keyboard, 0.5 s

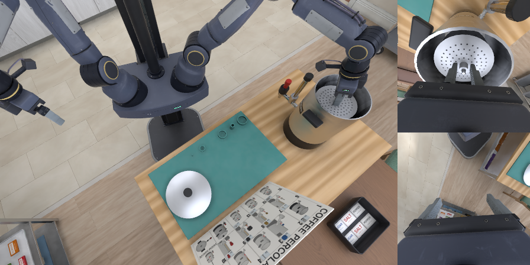R -513 531 304, 0 100 0, 91 0 -41, 110. L 480 602 392, 23 96 -12, 44 0 90, 30. Base. Camera 872, -3 91 40, 100 3 0

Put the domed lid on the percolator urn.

L> a1 r36 z25
